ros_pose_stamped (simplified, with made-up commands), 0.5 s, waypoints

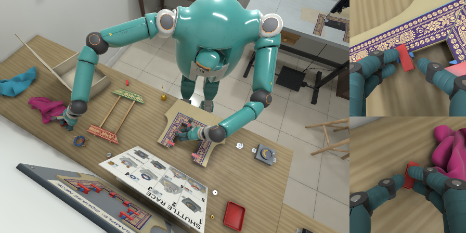R 466 -764 49, 12 -68 -72, -83 -47 31, 6, tips 0 -13 145, 12 9 146, -12 13 147. L 464 -129 42, -24 -64 -73, -70 64 -33, 26, tips 0 21 145, 12 -19 146, -12 -24 147. Base. Camera 742 -143 858, -41 -3 -91, -7 100 0
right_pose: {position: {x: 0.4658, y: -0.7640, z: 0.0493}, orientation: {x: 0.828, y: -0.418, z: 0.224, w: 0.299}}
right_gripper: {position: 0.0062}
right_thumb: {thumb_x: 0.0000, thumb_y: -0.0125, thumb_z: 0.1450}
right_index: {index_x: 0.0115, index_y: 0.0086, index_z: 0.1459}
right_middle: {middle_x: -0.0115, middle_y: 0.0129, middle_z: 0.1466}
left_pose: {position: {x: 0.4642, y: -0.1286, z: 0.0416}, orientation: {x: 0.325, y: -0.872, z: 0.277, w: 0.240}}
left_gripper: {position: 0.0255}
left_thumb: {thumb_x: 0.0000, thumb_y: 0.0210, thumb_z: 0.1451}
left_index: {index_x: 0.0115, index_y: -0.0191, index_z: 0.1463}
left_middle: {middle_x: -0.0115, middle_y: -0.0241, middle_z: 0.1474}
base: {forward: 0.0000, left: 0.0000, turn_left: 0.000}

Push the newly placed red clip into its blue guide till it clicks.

right_pose: {position: {x: 0.4658, y: -0.7639, z: 0.0494}, orientation: {x: 0.828, y: -0.418, z: 0.224, w: 0.299}}
right_gripper: {position: 0.0000}
right_thumb: {thumb_x: 0.0000, thumb_y: -0.0099, thumb_z: 0.1446}
right_index: {index_x: 0.0115, index_y: 0.0084, index_z: 0.1459}
right_middle: {middle_x: -0.0115, middle_y: 0.0083, middle_z: 0.1446}
left_pose: {position: {x: 0.4772, y: -0.1136, z: 0.0395}, orientation: {x: 0.384, y: -0.873, z: 0.230, w: 0.195}}
left_gripper: {position: 0.0244}
left_thumb: {thumb_x: 0.0000, thumb_y: 0.0214, thumb_z: 0.1449}
left_index: {index_x: 0.0115, index_y: -0.0195, index_z: 0.1465}
left_middle: {middle_x: -0.0115, middle_y: -0.0203, middle_z: 0.1469}
base: {forward: 0.0000, left: 0.0001, turn_left: 0.000}
